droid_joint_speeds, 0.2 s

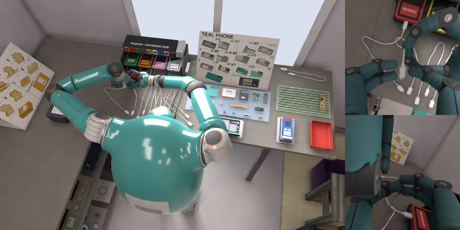R joints 89 -3 -115 45 66 43 96, 442 328 129, -1 100 -4, 89 3 46, 0, tips 0 -7 130, 12 3 131, -12 3 131. L joints 48 77 -43 128 -114 91 -17, 399 318 126, 25 14 -96, 25 -97 -8, 17, tips 0 18 129, 12 -16 130, -12 -17 131. Torso joints 487. Base. Camera -354 -241 1348, 44 18 -88, 21 -97 -9

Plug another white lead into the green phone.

[-0.01, -0.01, -0.02, -0.04, -0.01, 0.03, 0.04, 1.00, 0.000, 0.000, 0.000, 0.000, 0.000, 0.000, 0.000, 0.000, 0.000, -0.80, 0.67, 0.50, 0.07, 0.36, -1.52, -0.56, 0.86, 0.000, 0.000, 0.000, 0.000, 0.000, 0.000, 0.000, 0.000, 0.000, 0.000, 0.000, 0.000, 0.00]
